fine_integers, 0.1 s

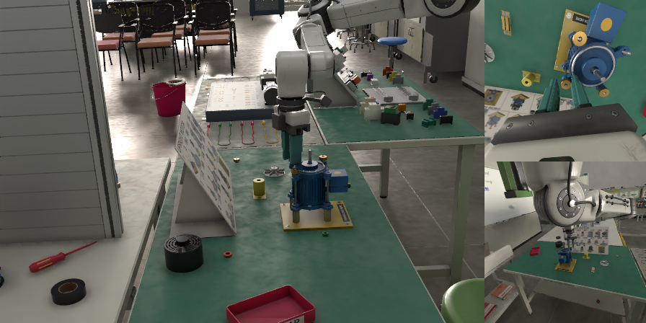R 738 104 887, 1 0 -100, -41 91 0, 26. Base. Camera 866 1382 1369, 0 -93 -36, -100 2 -5
73777,10359,88708,-6494,30679,-4,2568,0,0,0

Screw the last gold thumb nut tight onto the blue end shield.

73704,10389,90568,-7029,30563,-2,3769,-2,0,1
